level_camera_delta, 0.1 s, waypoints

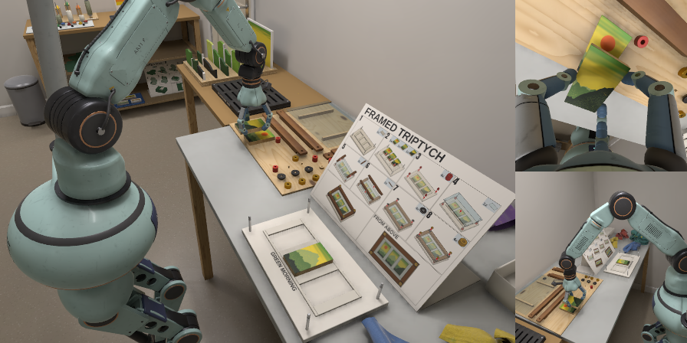R -23 599 1088, 0 100 1, 39 0 -92, 69, tips 0 -47 146, 34 22 147, -35 22 146. Base. Camera 1478, 0 59 81, 100 1 0

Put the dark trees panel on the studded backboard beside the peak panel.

R517494421499500500486t500517497i495490498m505490498 B500500500
